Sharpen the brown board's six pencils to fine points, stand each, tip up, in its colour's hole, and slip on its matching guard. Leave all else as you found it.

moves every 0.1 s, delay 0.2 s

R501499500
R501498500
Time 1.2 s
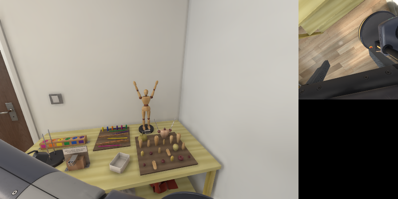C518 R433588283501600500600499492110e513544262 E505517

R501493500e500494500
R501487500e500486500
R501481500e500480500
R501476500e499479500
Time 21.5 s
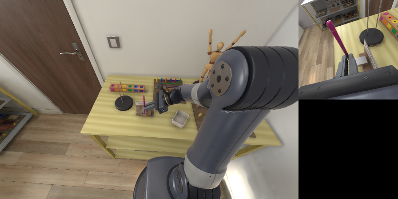C550 R494627340419558505506500600006e540528284 E504550

R501505500
R501505500
R500505499
R500505499
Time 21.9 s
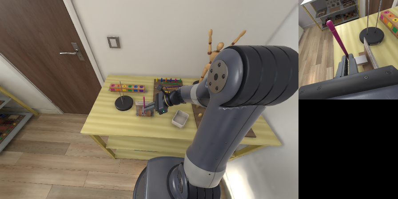C550 R494630340418558505506500600006e540529286 E504550

R501504499
hold
hold
hold
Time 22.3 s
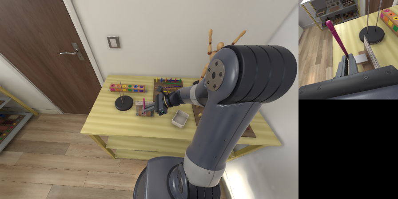C550 R494631340418558505506500600006e540529287 E504550

R500500500500500499510
R500500500500500499508
hold
hold
R501498499500497499508
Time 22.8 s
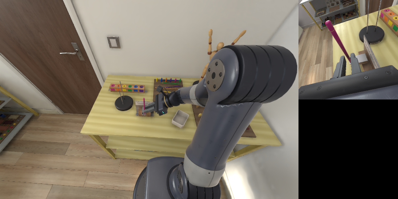C550 R494631340419558505506500600014e540529287 E504550

R501497499500492496500
R500494500501483491500
R500490501502471486500
R500487501505463482500
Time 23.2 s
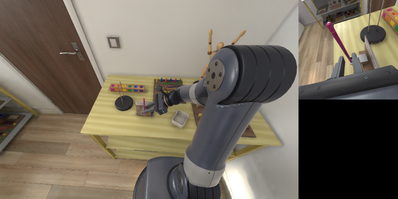C550 R494630340423564495493499600022e539529287 E504550

R500486501508459481500
R500485500512455481500
R500485500516453482500
R500484500519453485500
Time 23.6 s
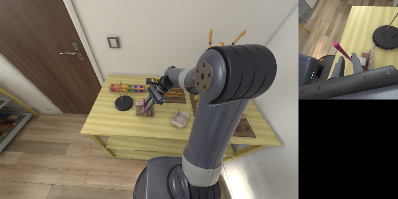C550 R494625341452581468443499582022e532531290 E504550

R499483499521452488500
R500485499522454493493
R500486498522455497500
R501488498519462500500
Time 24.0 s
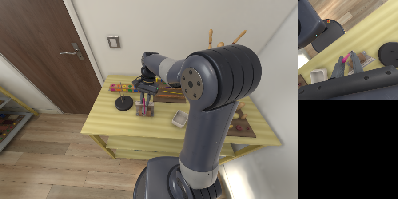C550 R494618341494597475403500524022e527528282 E504550

R501491499513474501500
R501495499508485502500
hold
hold
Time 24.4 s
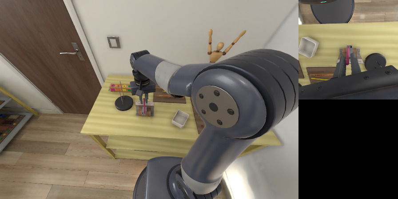C550 R494613341502600499403501474015e531525271 E504550

hold
hold
R502500500499501500485
hold
hold
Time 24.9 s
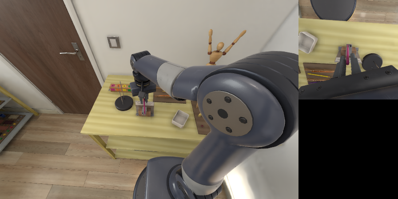C550 R494613340501600500404501472014e531525271 E504550

hold
R501500499500504500500
R501501499500525500500
R501501500500547500500
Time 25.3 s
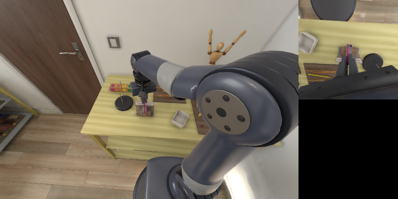C550 R494613341501600499404501474006e531525271 E504550

R501502500500557500500
R501502500500561500500
R501502500500560500500
R500502500500561501500
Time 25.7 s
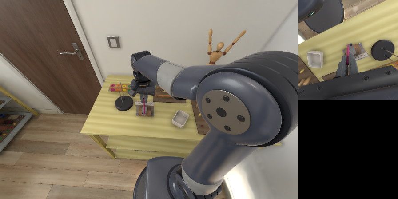C550 R494613341501600500408501540006e531525271 E504550

R500502500500561501500
R500502500500561501500
R500502500500561501500
R501502500500561500500
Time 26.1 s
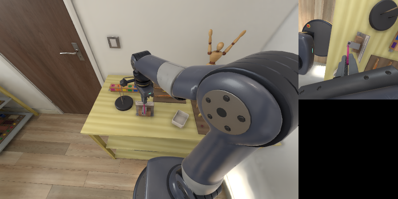C550 R494614341500600500475501597006e531525271 E504550

R501502500500560500500
R501502500501560500500
R501502500501561500500
R501502500500561501500
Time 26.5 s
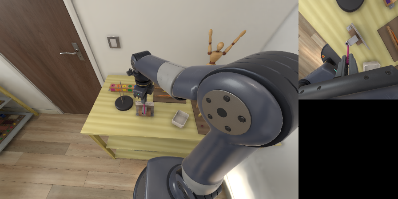C550 R494614341500600500560500580006e531525271 E504550

R501502500500560501500
R501502500500560500500
R500502500500560500500
R501502500500561501500
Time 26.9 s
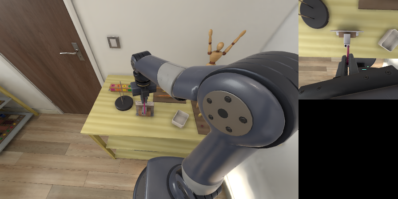C550 R494614341501600501600499503006e531525271 E504550

R501502499500560501500
R501502499500560501500
R500502500500561500500
R500502500500561501500
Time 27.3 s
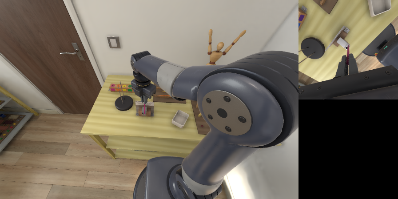C550 R494614341501600500555500416006e531525271 E504550

R500502500501560501500
R501502500501561501500
R501502500500561500500
R501502500500556500500
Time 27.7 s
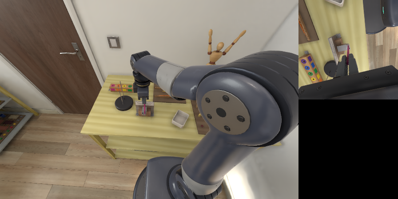C550 R494614340501600500480500402006e531525271 E504550

R500502500501535500500
hold
hold
hold
